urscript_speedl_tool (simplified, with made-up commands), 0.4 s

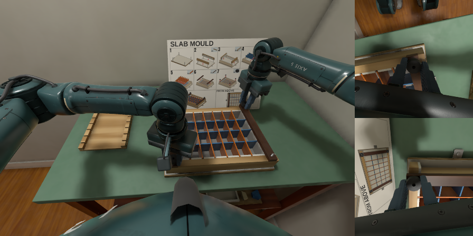R 271 388 459, 0 100 0, 30 0 -95, 26. L -12 388 214, 0 100 0, -93 0 36, 27. Base. Head 3 46. Camera 479, 0 72 70, 100 0 0

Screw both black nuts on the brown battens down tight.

right: speedl(in_tool([0.000, -0.001, 0.001, 0.00, 0.02, 2.22]), a=5)
right: rq_move(208)
left: speedl(in_tool([0.000, 0.000, 0.000, 0.00, 0.00, 2.21]), a=5)
left: rq_move(211)
set_base([0.000, 0.000, 0.000])
set_head([0.00, 0.00])
